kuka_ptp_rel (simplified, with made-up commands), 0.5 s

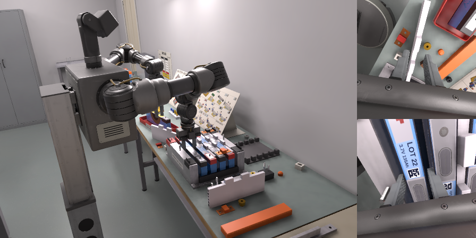R joints 95 0 -118 105 -62 -2 -71, 426 -29 83, 0 0 -100, 99 -10 0, 41. L joints 106 49 -117 124 -72 0 89, 428 325 166, 0 0 -100, 96 28 0, 28. Torso joints 839. Base. Camera -150 -1124 726, 41 84 -36, 88 -46 -8

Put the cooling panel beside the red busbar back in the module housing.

R: PTP_REL {A1 0.57, A2 0.16, A3 0.39, A4 0.68, A5 -0.28, A6 0.30, A7 0.48}
R: GRIP(36.8)
L: PTP_REL {A1 -0.49, A2 -0.01, A3 -0.10, A4 -0.19, A5 0.23, A6 -0.49, A7 -0.19}
